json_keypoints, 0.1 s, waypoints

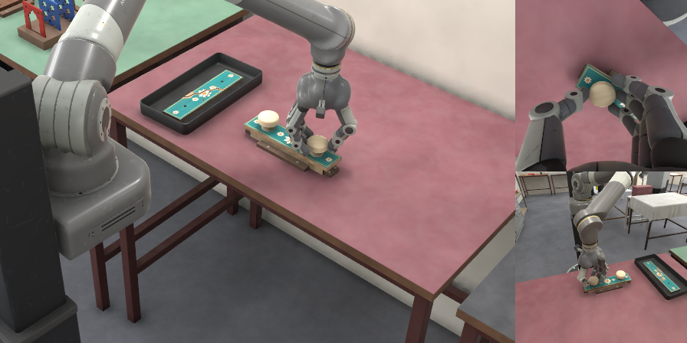R 648 -57 868, 0 1 -100, -53 85 1, 43, tips 0 -32 176, 30 25 177, 0 34 179, -30 25 177. Base. Camera -556 -960 1988, 58 52 -63, 69 -73 3
{"arm": {"points": [648.4, -57.6, 987.6, 665.1, -83.4, 867.4, 631.6, -30.4, 867.8], "thumb": [0.0, -32.0, 175.7], "index": [30.3, 25.1, 177.1], "middle": [0.0, 33.9, 178.6], "ring": [-30.3, 25.2, 177.1]}, "base": [0.0, 0.0, 0.000]}

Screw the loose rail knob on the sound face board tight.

{"arm": {"points": [648.3, -56.2, 987.5, 667.4, -82.3, 867.3, 629.0, -28.6, 867.7], "thumb": [0.0, -34.3, 175.9], "index": [30.3, 28.0, 177.1], "middle": [0.0, 36.2, 178.8], "ring": [-30.3, 28.2, 177.1]}}
